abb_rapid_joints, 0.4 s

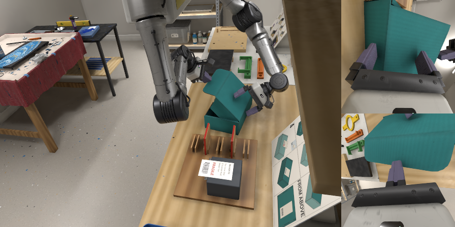R joints 13 22 -101 121 -27 -83 104, 147 35 1051, 52 33 -79, 6 -93 -36, 0. L joints 43 7 -97 49 115 -82 -54, 311 7 950, -81 -29 -51, -55 9 83, 94. Torso joints 749. Base. Camera 385 -992 1688, -31 73 -61, 95 30 -12
T_ROB_R: MoveAbsJ [13.0,21.7,-100.7,121.2,-26.7,-83.3,103.8], vmax, fine, tool0;
T_ROB_R: g_MoveTo 0.0;
T_ROB_L: MoveAbsJ [42.9,7.1,-97.0,49.1,114.6,-81.7,-54.3], vmax, fine, tool0;
T_ROB_L: g_MoveTo 94.0;
Set_torso [748.5];
Set_base [0.0,0.0,0.0];

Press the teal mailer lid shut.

T_ROB_R: MoveAbsJ [13.1,21.5,-101.5,114.5,-29.3,-78.6,107.1], vmax, fine, tool0;
T_ROB_L: MoveAbsJ [42.6,8.5,-97.1,51.9,113.7,-79.9,-53.5], vmax, fine, tool0;
